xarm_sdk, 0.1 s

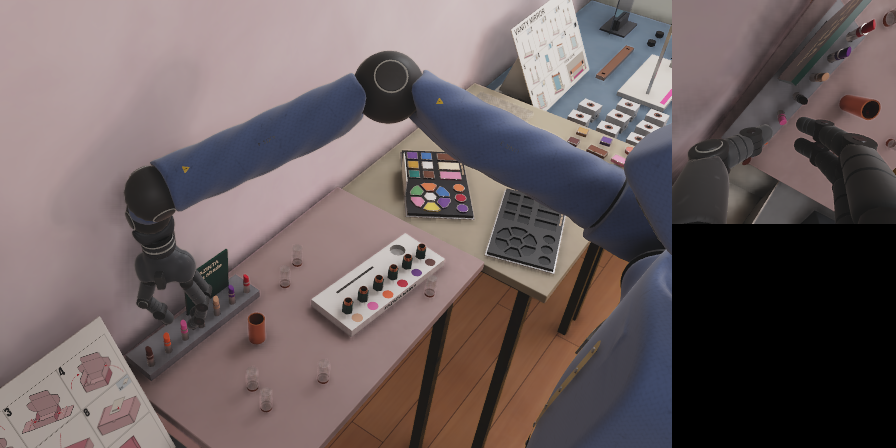R 861 157 97, -11 -4 -99, -84 -54 11, 29, tips 0 -26 177, 15 25 178, -15 25 178. Camera 105 819 1211, 39 -64 -66, -83 -56 4
arm.set_servo_cartesian([860.6, 157.1, 97.5, 173.4, 1.2, -57.4])
arm.set_gripper_position(161)
arm.move_thumb(0.0, -26.3, 177.0)
arm.move_index(15.2, 25.2, 178.2)
arm.move_middle(-15.2, 24.9, 178.2)

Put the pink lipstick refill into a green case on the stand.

arm.set_servo_cartesian([860.0, 157.7, 74.2, 173.4, 1.2, -57.4])
arm.set_gripper_position(120)
arm.move_thumb(0.0, -22.3, 177.0)
arm.move_index(15.2, 22.2, 178.2)
arm.move_middle(-15.2, 20.9, 178.2)
